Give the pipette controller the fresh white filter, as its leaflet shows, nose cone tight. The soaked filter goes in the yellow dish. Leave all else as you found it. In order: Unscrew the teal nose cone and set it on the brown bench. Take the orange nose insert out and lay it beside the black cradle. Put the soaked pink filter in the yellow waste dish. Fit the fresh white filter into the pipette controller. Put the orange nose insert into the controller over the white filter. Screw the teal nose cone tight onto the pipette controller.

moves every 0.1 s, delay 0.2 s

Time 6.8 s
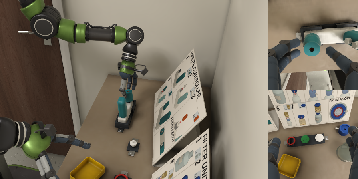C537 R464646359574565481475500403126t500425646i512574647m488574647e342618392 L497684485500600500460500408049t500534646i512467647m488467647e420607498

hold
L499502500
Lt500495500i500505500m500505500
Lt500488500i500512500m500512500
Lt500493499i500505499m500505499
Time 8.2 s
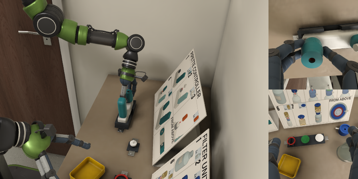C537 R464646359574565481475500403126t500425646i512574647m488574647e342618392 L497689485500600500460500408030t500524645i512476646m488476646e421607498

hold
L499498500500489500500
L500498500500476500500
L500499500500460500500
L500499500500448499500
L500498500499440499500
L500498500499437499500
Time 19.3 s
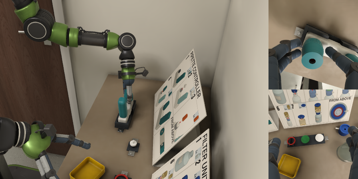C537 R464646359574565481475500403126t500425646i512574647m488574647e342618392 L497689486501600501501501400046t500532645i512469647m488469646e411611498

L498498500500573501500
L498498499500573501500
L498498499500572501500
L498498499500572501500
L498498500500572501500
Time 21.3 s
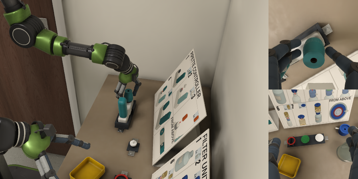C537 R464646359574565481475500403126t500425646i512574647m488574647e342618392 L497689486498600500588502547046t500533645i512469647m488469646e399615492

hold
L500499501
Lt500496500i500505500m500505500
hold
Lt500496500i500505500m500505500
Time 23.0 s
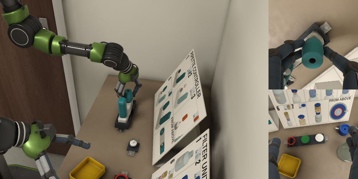C537 R464646359574565481475500403126t500425646i512574647m488574647e342618392 L497688486499600499576501565032t500525645i512476647m488477646e401615491

L499499501501427500500t500492498m500506499
L499498501501427500500t500493498i500506498
L499498501501427500500
L499498500500427501500
L499498500500427501500t500492498
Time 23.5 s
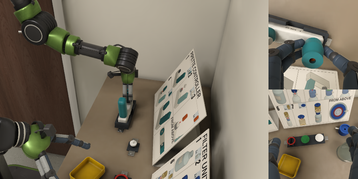C537 R464646359574565481475500403126t500425646i512574647m488574647e342618392 L497688486501600499493501600032t500526645i512476646m488476646e415609487

L498498500500427501500
L498498500500428501500
L498498500499428501500
L498498500499428501500
L499498500499427501500
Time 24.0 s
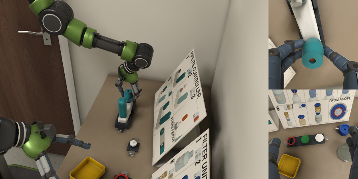C537 R464646359574565481475500403126t500425646i512574647m488574647e342618392 L497688486501600500411501545032t500526645i512476646m488476646e432600488

L499498500500427501500
L499498500500427500500
L499498500499427500500
L498498499499427500500
L499498499499427500500
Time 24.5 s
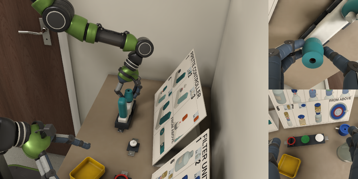C537 R464646359574565481475500403126t500425646i512574647m488574647e342618393 L497688486501600501416501446032t500526645i512476646m488476647e432600495

L499498499499428500500
L499498500499428500500
L499498500499428499500
L499498500499427499500
L499498499499428499500
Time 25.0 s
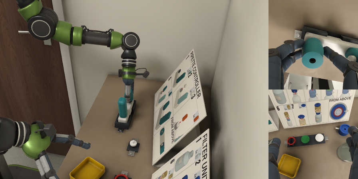C537 R464646359574565481475500403126t500425646i512574647m488574647e342618392 L498688486499600501514501401032t500526645i512476646m488476647e411611498

L499498500499431499500
L500498500500434499500
L501497499500446498500t500488497i500510498m500510497
L501494499500466498500t500483494i500514496m500514495
L500490499
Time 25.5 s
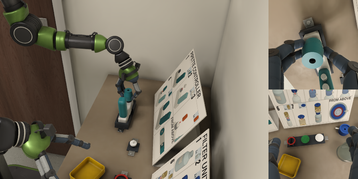C537 R464646359574565481475500403126t500425646i512574647m488574647e342618392 L497688486499600500589501455032t500525645i512476646m488476647e397616495

L499484500
L499484500t500484495
L499488500
hold
hold
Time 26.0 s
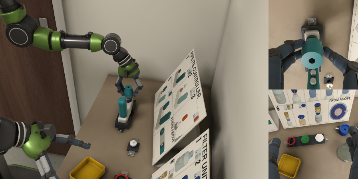C537 R464646359574565481475500403126t500425646i512574647m488574647e342618392 L498683486500600500595500468031t500525644i512476646m488477646e395616495

hold
L499489500500508500500
L497479500500516500500
L492475500500522500500
L484480498500525500500
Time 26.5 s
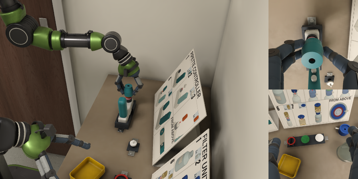C537 R464646359574565481475500403126t500425646i512574647m488574647e342618392 L498680486500600500592500461031t500525644i512476646m488477646e395616495

L477493496500526500500
L473505495500526500500
L472514493499526500500
L472519492499525500500
L473522490499525500500
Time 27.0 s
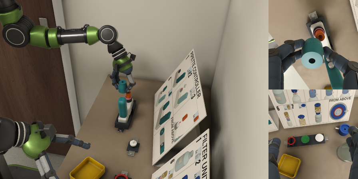C537 R464646359574565481475500403126t500425646i512574647m488574647e342618392 L489677484500600501572500431031t500525644i512476646m488477646e390617496

L473523489500525500500
L475523488500526500500
L477524486500526500500
L481525484500526500500
L485526483500526501500
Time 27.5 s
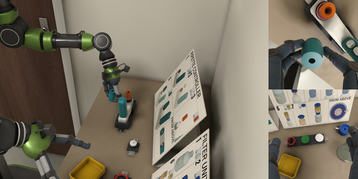C537 R464646359574565481475500403126t500425646i512574647m488574647e342618392 L480686480500600500546500411031t500525644i512476646m488477646e386617496

L492527485500525500500
L498529489499525500500
L501526494499525500500
L501521498500524500500t500488497i500511497m500511497
L500513500500518500500t500496499i500504499m500504499
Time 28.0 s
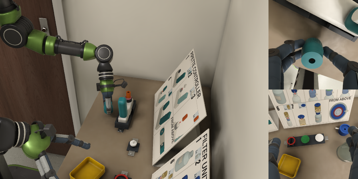C537 R464646359574565481475500403126t500425646i512574647m488574647e342618392 L476698474500600500511500401031t500525644i512476646m488477646e390617495

L499506500t500501500i500499500m500499500
Lt500502500i500498500m500498500
Lt500502500i500497500m500497500
Lt500503500i500496500m500496500
Lt500505500i500495500m500494500
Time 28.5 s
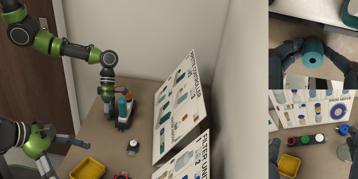C537 R464646359574565481475500403126t500425646i512574647m488574647e342618392 L476702474500600500491500400036t500528645i512474646m488474646e396616495

Lt500504500
Lt500502501
hold
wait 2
L499488500t500495500i500505500m500505500
L499476500
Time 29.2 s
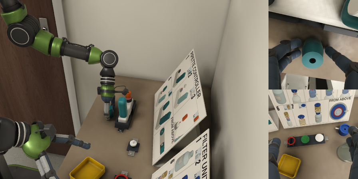C537 R464646359574565481475500403126t500425646i512574647m488574647e342618392 L476702474500600500491500400046t500532646i512469647m488469646e397616495

L499467500500501498500t500495500i500505500
L498465501501502495500t500499500i500501500m500501500
L499468502501505489500t500494498i500504499m500504499
L502472504502507483500t500498500i500502500m500503500
L505476506502509479500t500495499i500504500m500503500
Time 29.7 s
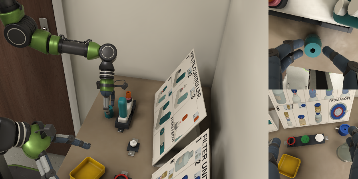C537 R464646359574565481475500403126t500425646i512574647m488574647e342618392 L476692474504600501490501400036t500527646i512474646m488473646e390617495

L508480509502509477500t500501501i500500501m500501501
L512484512502510476500
L514487514503510476500i500499500
L516488515503510476500
L516489515503509476500
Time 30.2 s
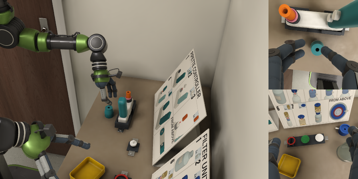C537 R464646359574565481475500403126t500425646i512574647m488574647e342618392 L479684477530595501480507402031t500524645i512476647m488476647e380618496

L515489515502509476500
L515489514502510476500
L514488514503510476500
L513488513503509478500
L508491509502506484500
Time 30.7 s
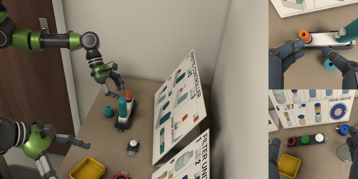C537 R464646359574565481475500403126t500425646i512574647m488574647e342618392 L488678483563578497470520407032t500525646i512476647m488476647e372618496

hold
hold
hold
L500499500
hold
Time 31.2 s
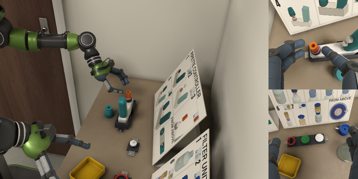C537 R464646359574565481475500403126t500425646i512574647m488574647e342618392 L491675486575566494468528409032t500525646i512476647m488476647e370618495

hold
hold
L500500500
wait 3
L503505500
L507512500
L510517500
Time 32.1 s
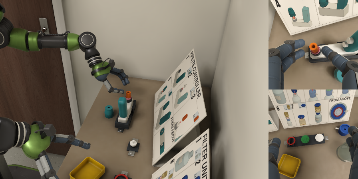C537 R464646359574565481475500403126t500425646i512574647m488574647e342618392 L491675486575566494468528409032t500525646i512476647m488476647e371618495

L511518500
L510516500
L508513499
L505508500
hold
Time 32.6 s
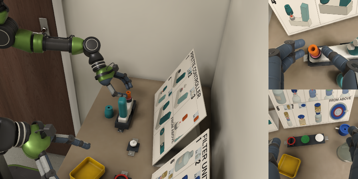C537 R464646359574565481475500403126t500425646i512574647m488574647e342618392 L495682486575566494468528409032t500525646i512476647m488476647e376618496

hold
Lt500495500i500504500m500505500
Li500511500m500506500
Lt500494500i500510500m500506500
Lt500494500i500505500m500506500
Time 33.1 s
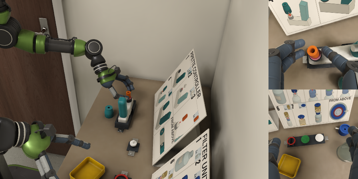C537 R464646359574565481475500403126t500425646i512574647m488574647e342618392 L497684486575566494468528409030t500524646i512477647m488477647e378618496

Lt500497500m500503500
Lt500496499i500503499m500504499
Lt500494498i500505499m500505498
hold
Li500504499m500505498
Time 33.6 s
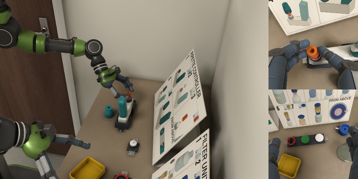C537 R464646359574565481475500403126t500425646i512574647m488574647e342618392 L497684486575566494468528409014t500516646i512486646m488484647e378618496

Lm500506498
Lt500497499i500502500
Li500501500m500505499
hold
L499494500
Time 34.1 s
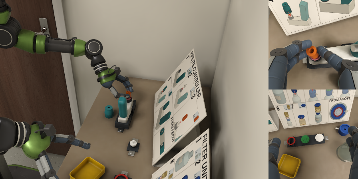C537 R464646359574565481475500403126t500425646i512574647m488574647e342618392 L497684486575566494468528409011t500515645i512489646m488484647e378618496

L499485500
L496479503
L491479508500499500500
L484494515500496500500t500498499
L479516522500493500500
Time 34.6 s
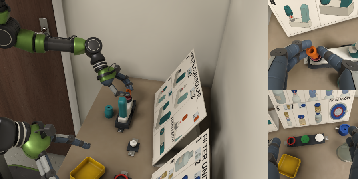C537 R464646359574565481475500403126t500425646i512574647m488574647e342618392 L496679486575566494468528409011t500515645i512489646m488484647e376618496

L475535526500491500500
L474543527500490499500
L475541524500490499500
L479533521501491500500
L485522515
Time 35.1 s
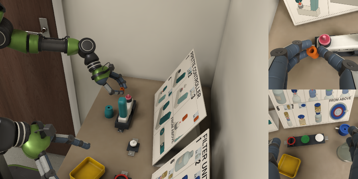C537 R464646359574565481475500403126t500425646i512574647m488574647e342618392 L488689495575566502478527406012t500516645i512489646m488484647e369618494

L491512508
L495504503500498500500
L498501501
hold
hold
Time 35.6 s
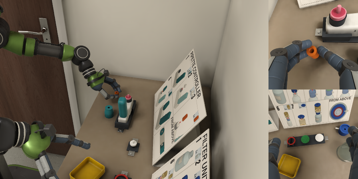C537 R464646359574565481475500403126t500425646i512574647m488574647e342618392 L483696500575566507484528405012t500516645i512489646m488484647e368618494

L499504500
L499509500
L499512500
L499511500t500498500m500503499
L499508500t500499500m500501500
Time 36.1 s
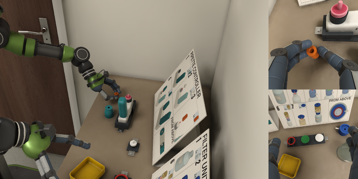C537 R464646359574565481475500403126t500425646i512574647m488574647e342618392 L483698500575566507485528405012t500516645i512489646m488484647e369618494

Lt500501500i500499500m500499500
Lt500502500i500497500m500498500
Lt500503500i500496500m500497500
Lt500504500i500495500m500496500
Lt500505500i500491501m500495500
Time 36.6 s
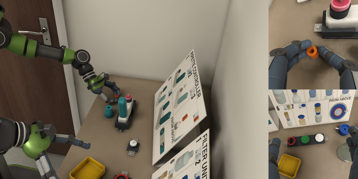C537 R464646359574565481475500403126t500425646i512574647m488574647e342618392 L483701500575566507485528405015t500518645i512488646m488483647e370618494

Li500492500m500496499
hold
hold
Lt500501500i500499500
hold
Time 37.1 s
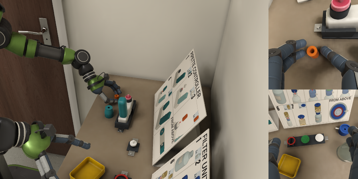C537 R464646359574565481475500403126t500425646i512574647m488574647e342618392 L483701500575566507485528405029t500523646i512478646m488477646e370618494

hold
L495489500t500504500i500496500m500496500
L493478498500501500500
L495466491499502499500
L502459482499504499500
L514460473497507498500
L523467468497509498500
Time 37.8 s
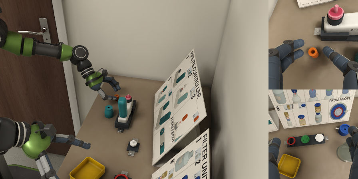C537 R464646359574565481475500403126t500425646i512574647m488574647e342618392 L482691498575565505483527405036t500527646i512474646m488474646e365617493

L525474470496509498500
L520481475497508498500
L512487485
hold
hold
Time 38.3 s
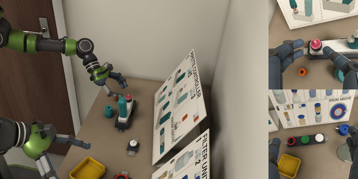C537 R465646359574565481475500403126t500425646i512574647m488574647e342618392 L491681486577564495474524407036t500527646i512474646m488473646e370618495

hold
L500499500
hold
L502502500
L506508500
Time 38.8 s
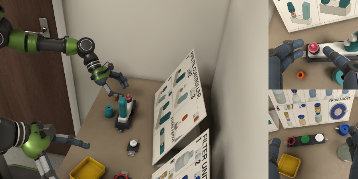C537 R464646359574565481475500403126t500425646i512574647m488574647e342618392 L491680486577563494473524407036t500527646i512474646m488473646e370618495

L510513500
L512517500
L511517500
L510515500
L507511500
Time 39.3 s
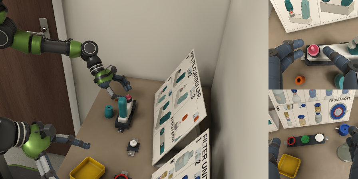C537 R464646359574565481475500403126t500425646i512574647m488574647e342618392 L495685486577563494473524407036t500527646i512474646m488473646e376618496

hold
hold
L499500500
Lt500495500i500508500m500508500
Li500510500m500510500
Lt500495500i500504500m500505500
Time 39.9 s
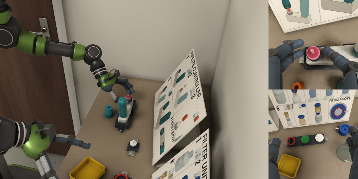C537 R464646359574565481475500403126t500425646i512574647m488574647e342618392 L497688486577563494473524407036t500527646i512474646m488473646e378618496

Lt500495500i500504500m500505500
Lt500497500i500499500m500501500
Lt500497499i500502499m500503499
hold
Lt500497499i500503500m500504499
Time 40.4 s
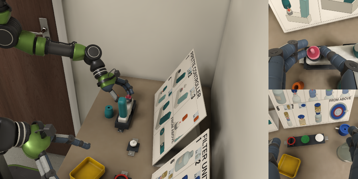C537 R464646359574565481475500403126t500425646i512574647m488574647e342618392 L497688486577563494473524407023t500521646i512481646m488481647e378618496

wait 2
Lm500504499
hold
L499498500
L499490500
L498481499
